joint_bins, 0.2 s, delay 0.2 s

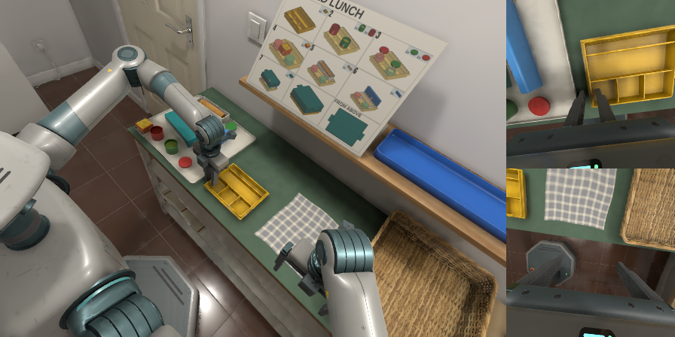R joints 154 75 -129 126 -64 101 -132, 392 -426 189, 0 0 -100, 0 -100 0, 128. L joints 102 22 -100 113 98 -81 90, 507 35 29, 0 0 -100, 0 -100 0, 26. Torso joints 542. Base. Camera 171 -380 825, 49 34 -80, 68 -72 11

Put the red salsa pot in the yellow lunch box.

128 128 128 128 128 128 128 255 133 140 134 132 134 120 96 51 128 128 128 128
